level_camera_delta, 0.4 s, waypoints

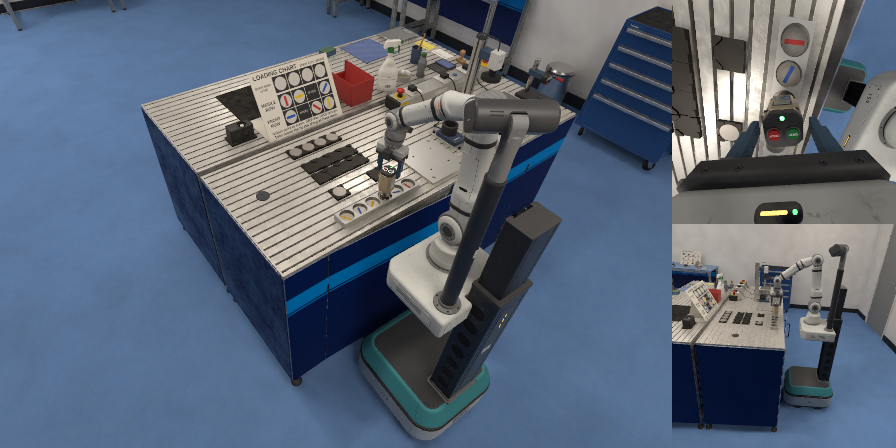R 234 1018 1261, -1 100 -1, 79 0 -61, 70. Base. Camera 2071, 2 72 69, 100 -3 0

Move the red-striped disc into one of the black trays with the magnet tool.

R501511499500500500449 B500500500
